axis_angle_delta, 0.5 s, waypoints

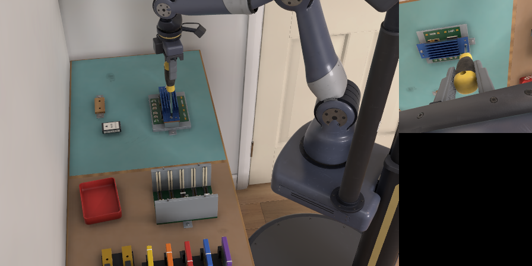R 520 125 221, 0 1 -100, -76 66 0, 31. Base. Camera -256 1214 1245, 38 -61 -69, -85 -53 0

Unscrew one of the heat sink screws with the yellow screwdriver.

position: 0.0 0.3 0.0; rotation: 0.01 0.01 -1.00 67.3; gripper: 0.0
